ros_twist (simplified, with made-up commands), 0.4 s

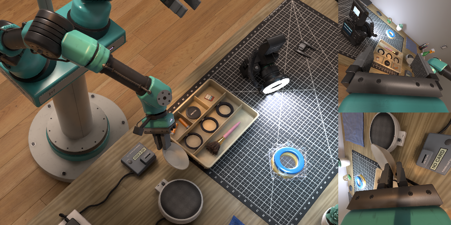R 686 -90 120, 60 -28 -75, -77 -44 -46, 13. L 462 247 347, 96 6 -28, 18 -88 44, 94. Camera 1190 -674 1590, -34 40 -85, 72 69 4

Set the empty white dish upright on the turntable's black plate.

right_twist: {linear: {x: 0.104, y: -0.074, z: -0.039}, angular: {x: 0.58, y: -0.33, z: -0.24}}
right_gripper: {position: 0.009}
left_twist: {linear: {x: 0.000, y: 0.000, z: 0.000}, angular: {x: 0.00, y: 0.00, z: 0.00}}
left_gripper: {position: 0.094}
